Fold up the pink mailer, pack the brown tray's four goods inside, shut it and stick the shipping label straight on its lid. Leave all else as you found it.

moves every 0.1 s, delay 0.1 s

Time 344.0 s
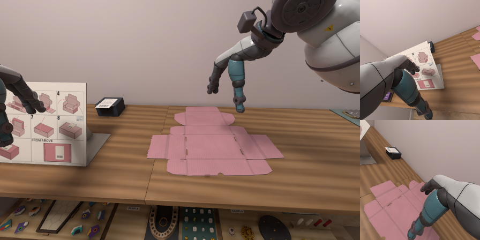C532 R535542352501600500465501594119t521486652i530630654m506630655e645540311 L406545321499600500535500406119t522514652i530370654m506370654e342538221 E480533

hold
R500498500 L500498500
R500494500e498500502 L500494500e501504504
R500489499e496497503 L500489499e503503507
R500484500e496493503 L500484499e504498506
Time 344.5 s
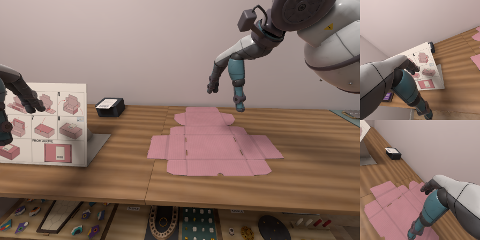C532 R535542352501600500465500594119t521486652i530630654m506630655e644542312 L406544321499600500535500406119t522514652i530370654m506370654e342540222 E480533

R500479500e496488502 L500479499e504492506
R500474500e495484503 L501474500e505488507
R501471499501500500500e494483504 L500471500e505486508
R500475500e496483502 L500474501e504486506
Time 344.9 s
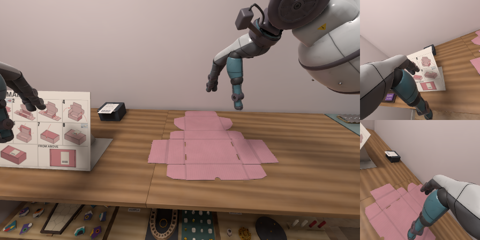C532 R535541354500600500465500594119t521486652i530630654m506630655e642546315 L405543323499600500535500406119t522514652i530370654m506370654e343546227 E480533

R499477500e497482501 L500477500e504485504
R500478500e498481500 L500478500501500501500e503484502
R500477499e498481500 L500477500e503484502
R500478499e498481500 L501478499500500500500e503483502
